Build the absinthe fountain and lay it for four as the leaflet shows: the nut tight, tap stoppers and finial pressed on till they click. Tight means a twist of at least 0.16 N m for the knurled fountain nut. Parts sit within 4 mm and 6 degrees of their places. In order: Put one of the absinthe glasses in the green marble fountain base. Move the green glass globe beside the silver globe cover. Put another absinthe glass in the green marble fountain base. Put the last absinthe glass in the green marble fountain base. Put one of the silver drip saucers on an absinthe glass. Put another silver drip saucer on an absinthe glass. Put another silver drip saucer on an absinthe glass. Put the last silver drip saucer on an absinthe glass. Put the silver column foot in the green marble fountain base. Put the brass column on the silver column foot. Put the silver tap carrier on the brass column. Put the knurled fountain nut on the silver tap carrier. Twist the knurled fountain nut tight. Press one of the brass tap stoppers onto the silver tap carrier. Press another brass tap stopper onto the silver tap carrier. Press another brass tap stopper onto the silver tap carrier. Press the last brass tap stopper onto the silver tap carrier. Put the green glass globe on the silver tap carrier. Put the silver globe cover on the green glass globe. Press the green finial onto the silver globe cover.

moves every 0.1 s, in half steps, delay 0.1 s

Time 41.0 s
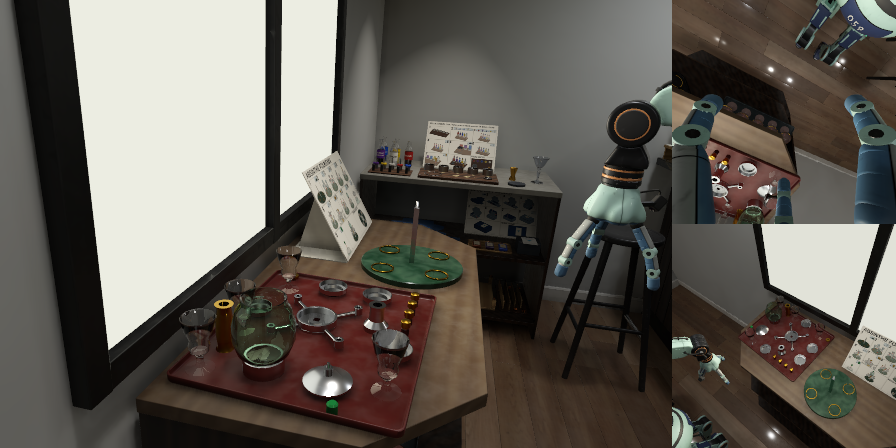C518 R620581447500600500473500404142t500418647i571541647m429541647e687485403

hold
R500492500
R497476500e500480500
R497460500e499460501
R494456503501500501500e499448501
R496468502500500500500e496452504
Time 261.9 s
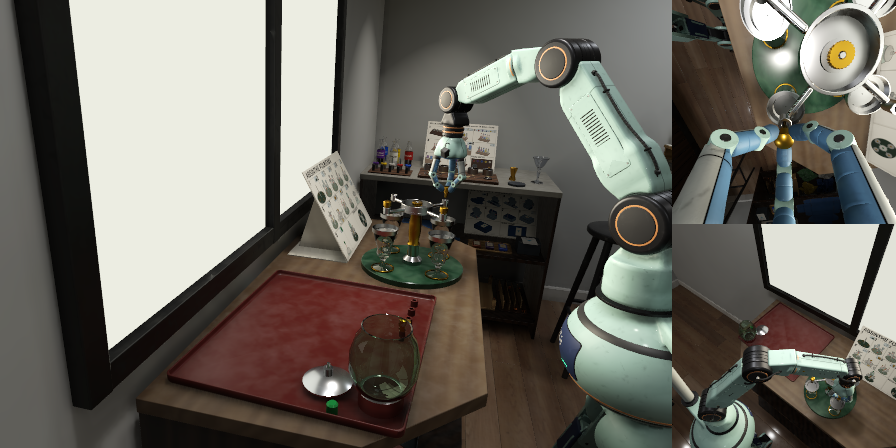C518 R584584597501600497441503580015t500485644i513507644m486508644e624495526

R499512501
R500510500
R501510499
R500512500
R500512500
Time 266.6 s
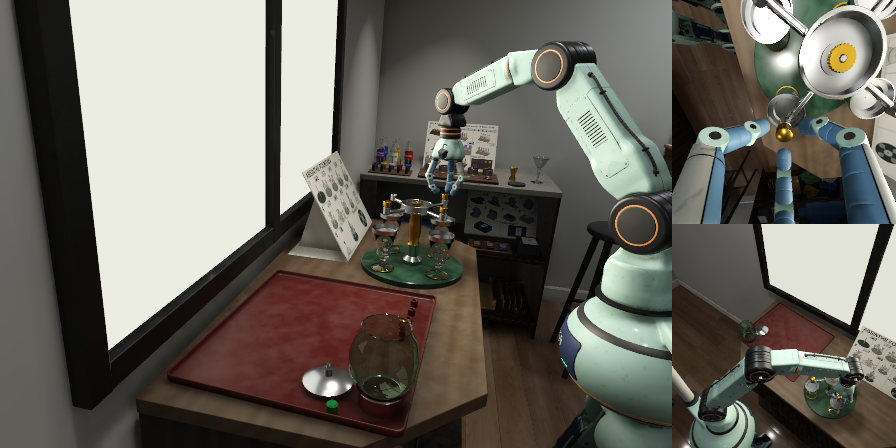C518 R583583596503600496441505580038t500473646i523514646m477513647e623497527

R455464411500488503500
R452480402501488501500
R453494398501486501500
R453504398500486503500
R455512400499486501500
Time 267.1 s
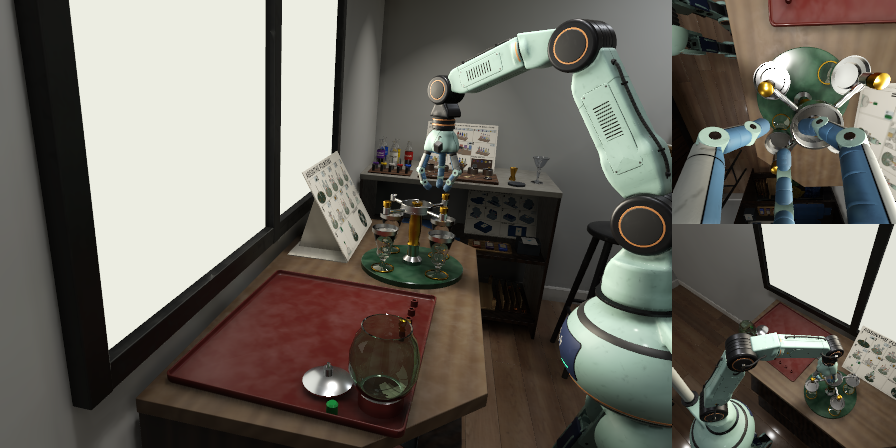C518 R571576571501600497432503573038t500473646i523514646m477513647e624487511

R456518401499486501500
R457524399500484503500
R460528399502484504500
R462532401500484503500
R464534401500484503500
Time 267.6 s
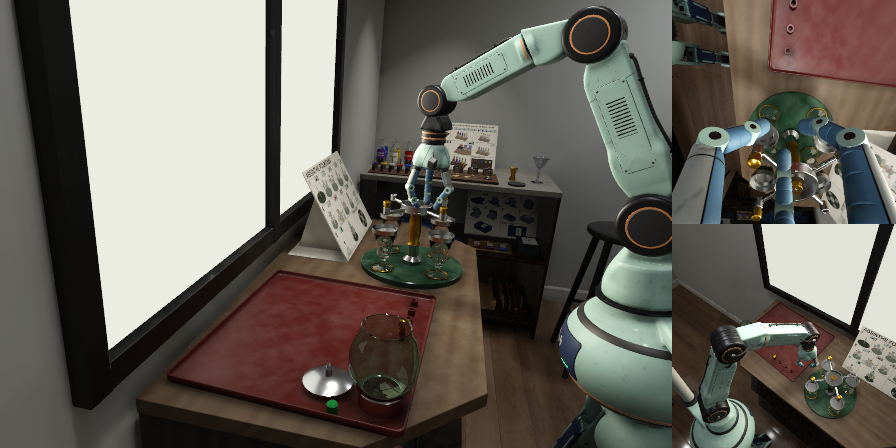C518 R559582543500600499422500563038t500473646i523514646m477513647e623483499

R466538402500484503500
R469542402500484503500
R472548405500484503500
R475550407502486504500
R476556406502486504500
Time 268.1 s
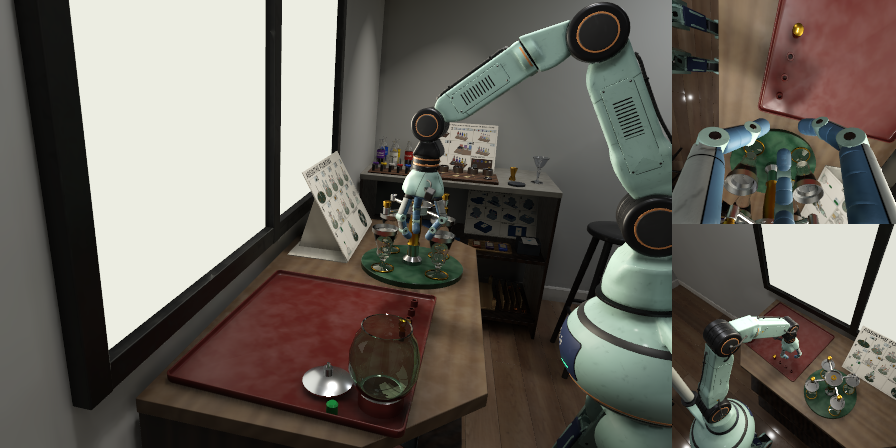C518 R551594517498600500413498550038t500473646i523514646m477513647e620483491

R479560409500486503500
R479566412500486503500
R482570417500486503500
R485572428500488503500
R488570442500490503500
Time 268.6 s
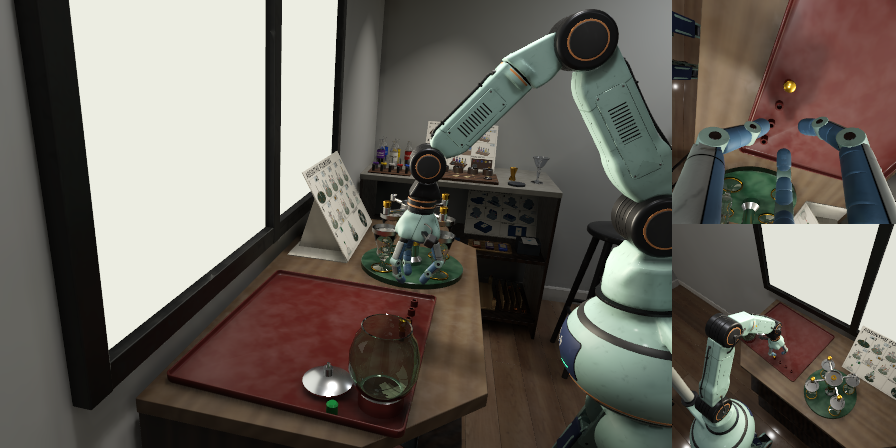C518 R545612493496600502408496539038t500473646i523514646m477513647e610487485

R493564458500494500500
R495554470500496500500
R497534486
R500518497
R500506500499500501500
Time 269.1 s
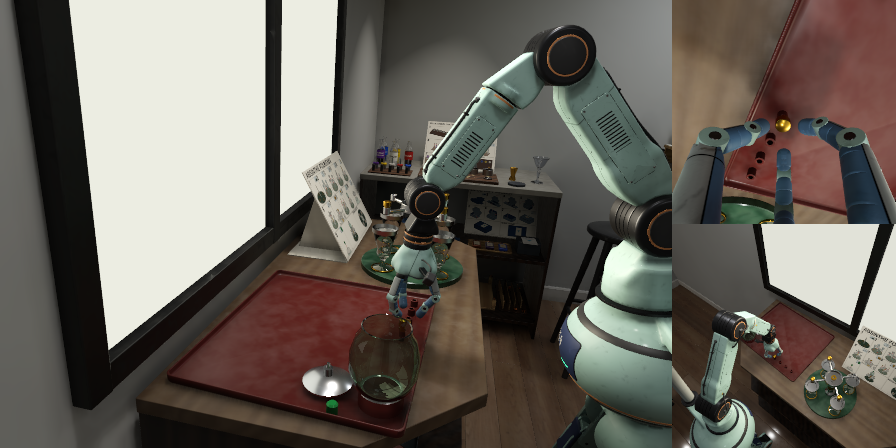C518 R543626484496600502406495534038t500473646i523514646m477513647e599494481

hold
hold
R500514500
R501528501t500505500i496498500m505497500
R500532500
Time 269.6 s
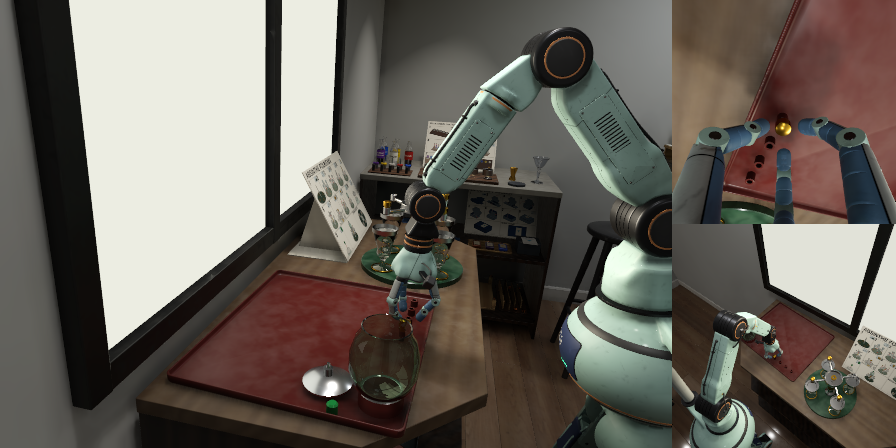C518 R543628484495600502406495534038t500473646i523514646m477513647e598495481

R500528500m504498500
R500516500t500503499i496497499m505497498
R500506500t500510496i487492494m513492493
Rt500503499i496498499m505497498
Rt500507498i491495496m510495496
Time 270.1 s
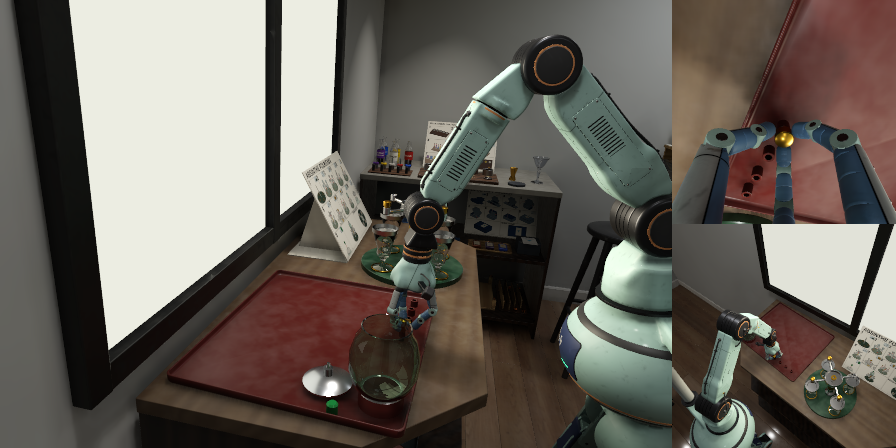C518 R543633484495600502406495534019t500482645i515508644m485508644e595498482

Rt500515492i481489488m521489487
Rt500518490i478487485m524487484
Ri479488486
Rt500516492i479489486
Rm521486485
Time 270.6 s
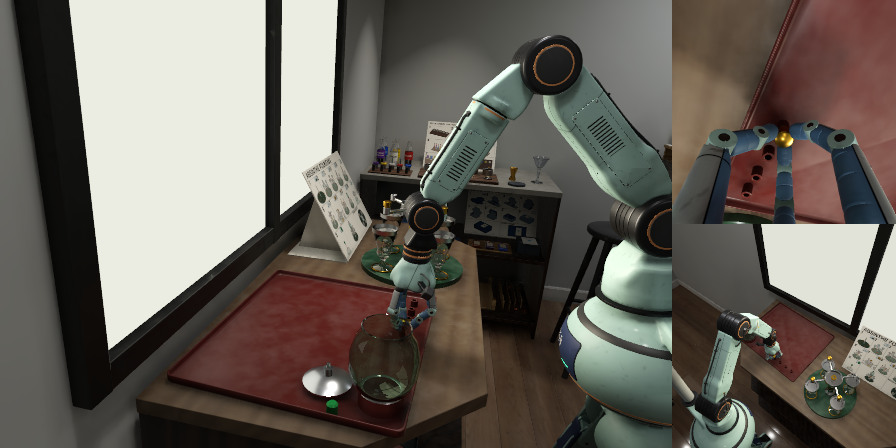C518 R543633484495600502406495534016t500484644i514507644m487508644e595498482

hold
R500494500
R501470501
R503444508
R506424525
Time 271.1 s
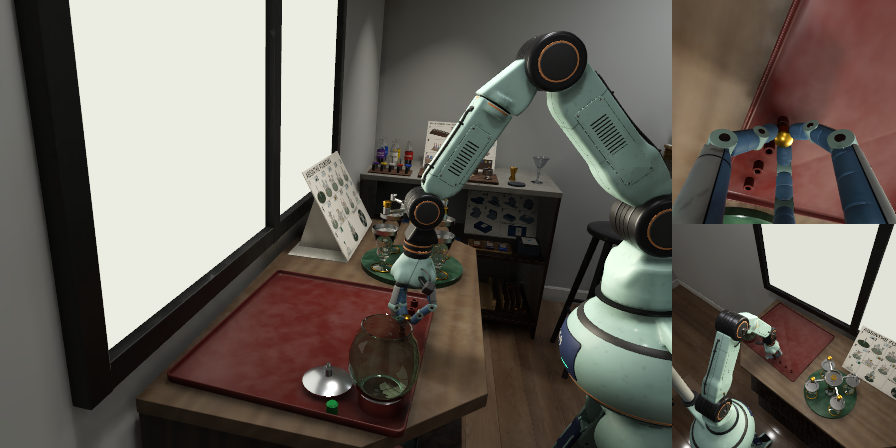C518 R543629485495600502406495534016t500484644i514507644m487508644e596497482

R510414542499504499500
R512412555t500517490i477489484m523485483
R515420566500504500500t500520488i473487481m526484480
R515424575501506499500t500523486i471486478m529482476
R515430580501506499500t500524485i470485476m530481474
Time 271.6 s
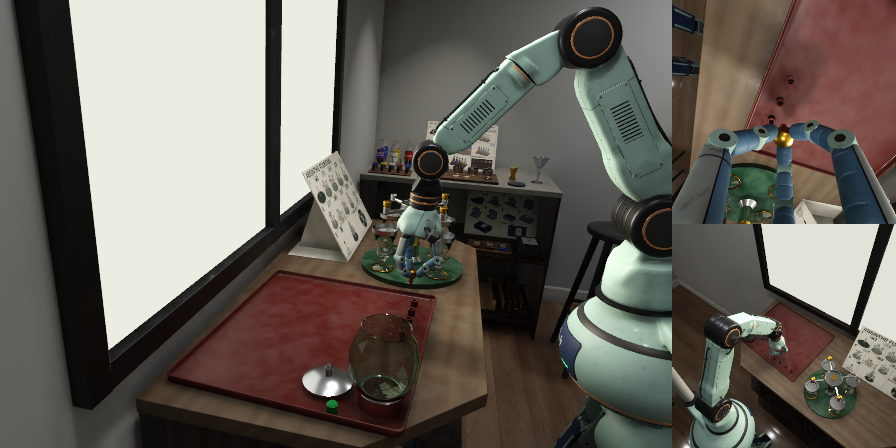C518 R547606499495600501407495537015t500484644i514507644m487508644e612486485

R514436584501504499500
R514442587501504499500
R511446590501506499500
R510450592501506499500
R509454596501506499500
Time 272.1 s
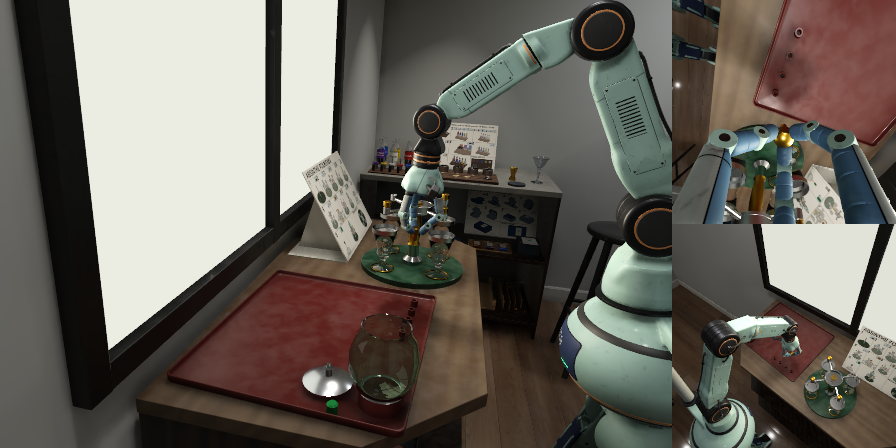C518 R550589522495600501409495542015t500484644i514507643m487508644e621482490

R506458599501506499500
R503464599500506500500
R502468600500506500500
R499470603503506500500
R498474605503506500500
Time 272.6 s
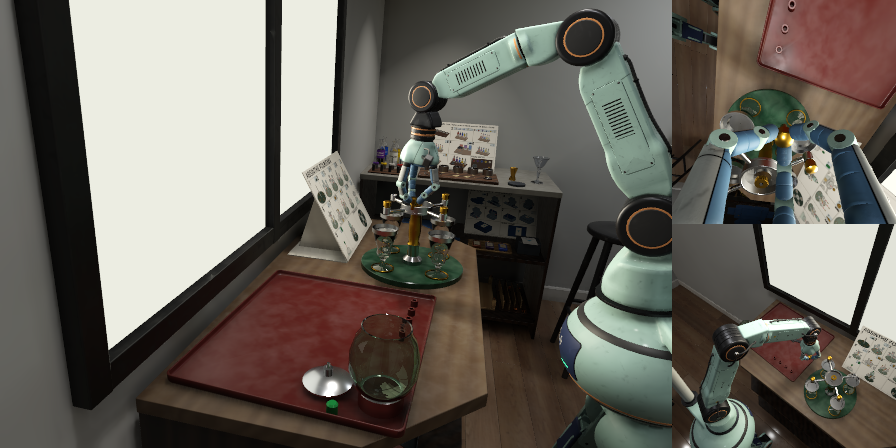C518 R551579549496600501412496547015t500484644i514507643m487508644e620485500

R496480606
R493486606501504499500i470486477
R492490608501506499500
R491496606501506501500
R489502605501506501500
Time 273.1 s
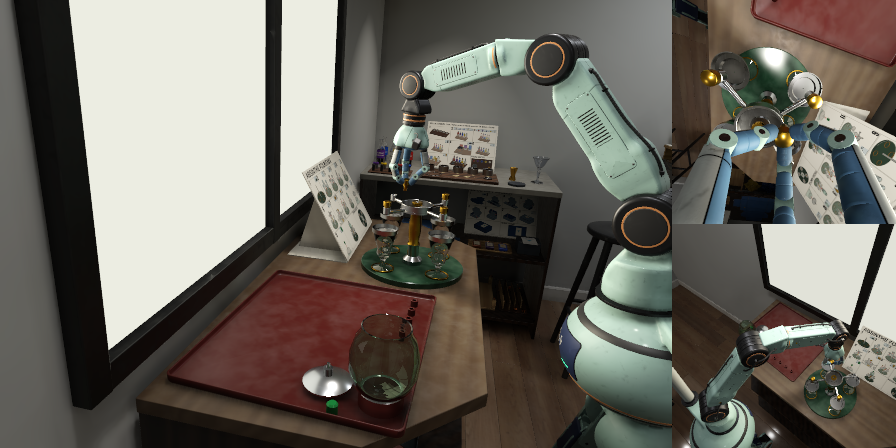C518 R550574578496600502414496551015t500484644i513508643m487508644e614494515

R489510602
R489520591503504500500
R490526578
R492530558501502501500
R494534541
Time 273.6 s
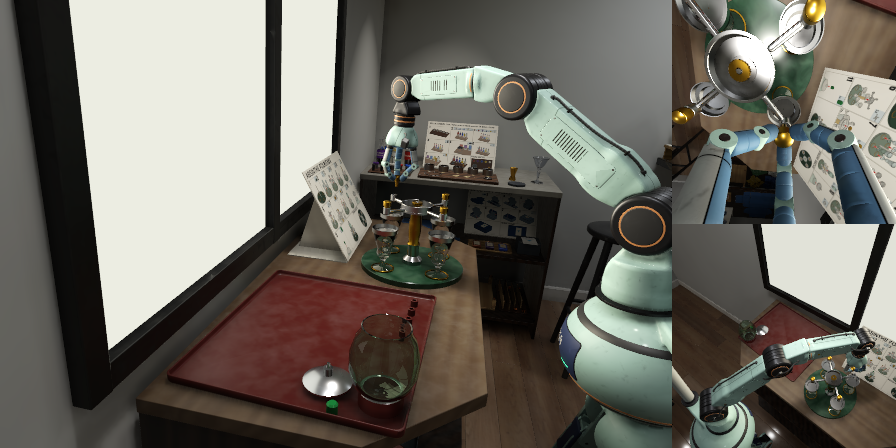C518 R547578603496600502416496554015t500484644i513508643m487508644e606514534

R498524520t500521487i472487480m528482477
R500512506t500515492i478491487m522485484
R499502499i478492487m521485484
hold
hold
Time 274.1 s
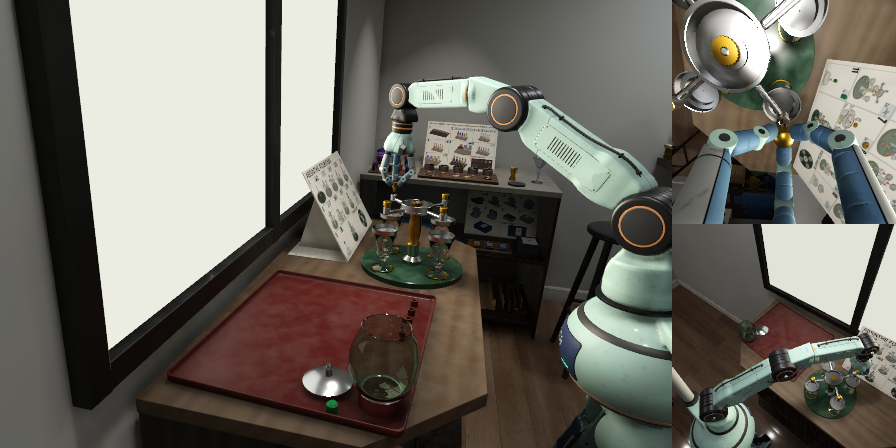C518 R546583606496600503416495554015t500484644i513508644m487507644e605521538

hold
R500504500499500499500
R499508501493500496500
R499510501490500496500
R500512503t500517490i477490485m524485482
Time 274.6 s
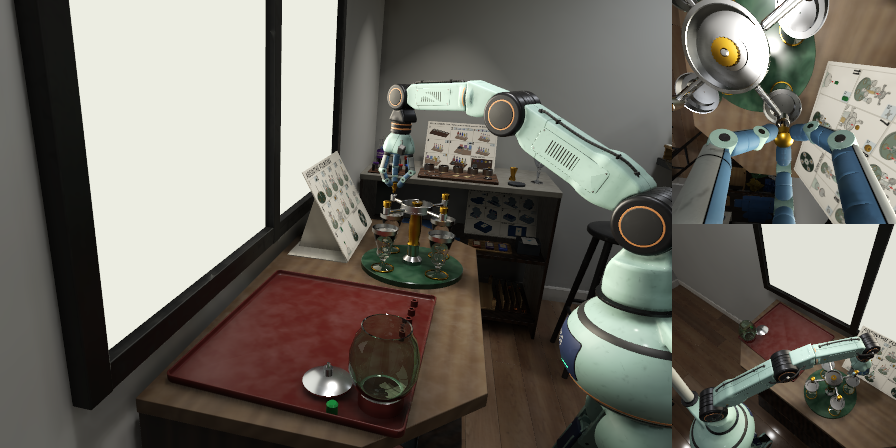C518 R546584606497600499416498554015t500484644i513508644m487507644e604524540

R501512501t500516492i479491487m522486484
R501512499
R500512500
R500510500
R500510500
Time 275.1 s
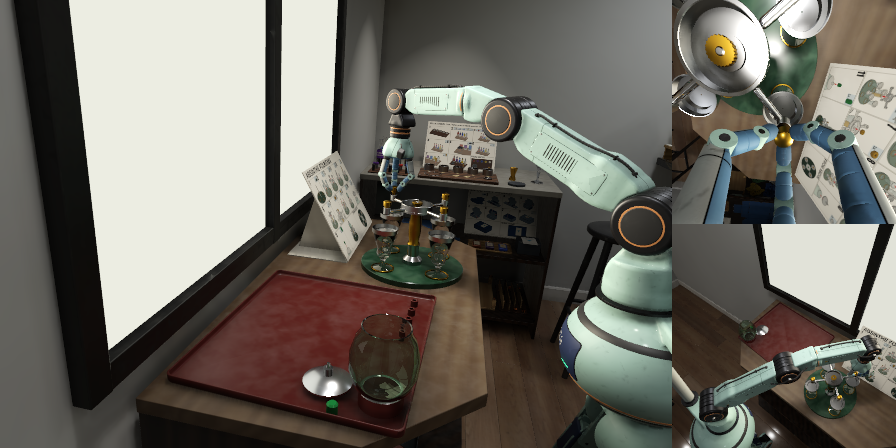C518 R546587607498600498416499554015t500484644i513508644m487507644e603528541

R499510499
R499512499
R500512500
R500514500t500517490i477490486m524485482
R500518500t500520488i474488482m527483478
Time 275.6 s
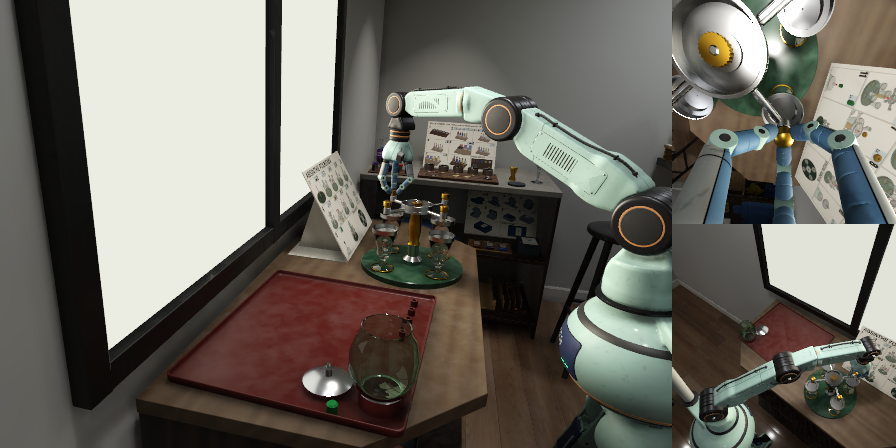C518 R546589606498600498416499554015t500484644i513508644m487507644e603527541

R500520500t500522486i471486479m530482475
R500524500t500523486i470485477m531481473
R500528500i470485478
R499500501500500500500i471483477m530482475
R499498501499500499500
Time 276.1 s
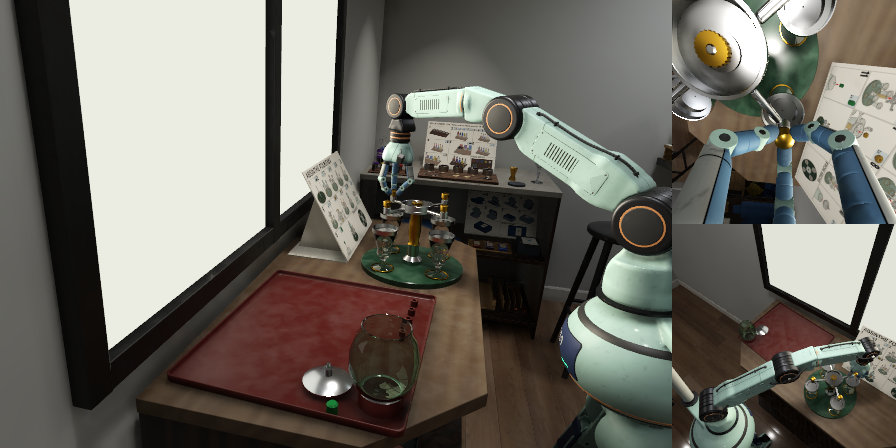C518 R546590606497600499416498554015t500485643i513509643m487508644e603527541

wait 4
R500500500
hold
hold
hold
Rt500519489i476486483m525485482
Rt500508497i490494495m511494495
Rt500499500i501500500m499500500
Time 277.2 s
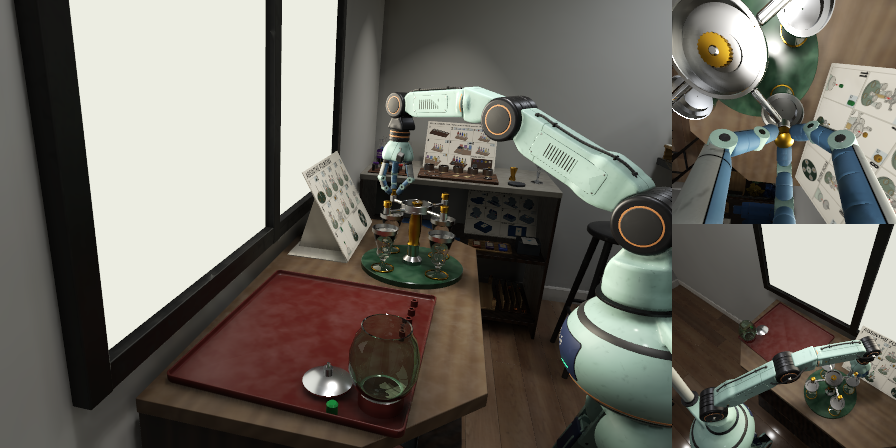C518 R546589606498600498416499554015t500485644i513508643m487508644e603527541

Rt500497500i502501500m498501500
Rt500496500i503502500m496502500
hold
Rt500497500i502501500m498501500
Rt500498500i502501500m497502500
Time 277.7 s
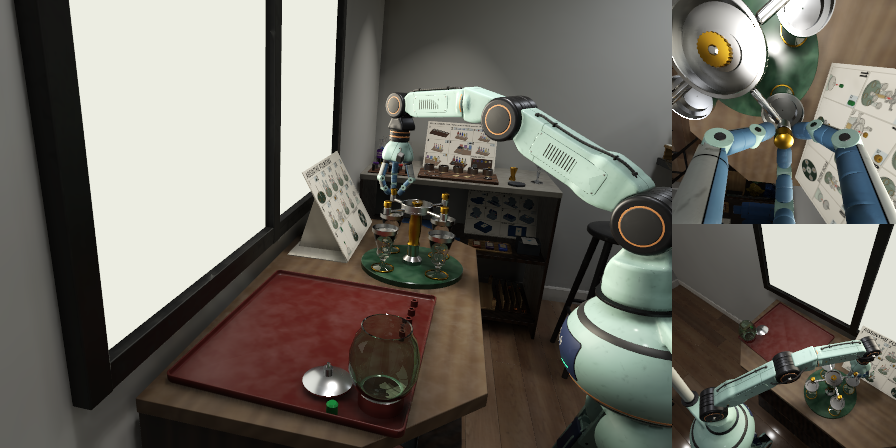C518 R546589606498600498416499554024t500480644i517510644m483510645e603527541

Rt500496501i504502501m496502501
Rt500496502i505503502m495503502
Rt500496502
Rt500497501i503502502
Ri502501501m498501500
hold
Rt500499500
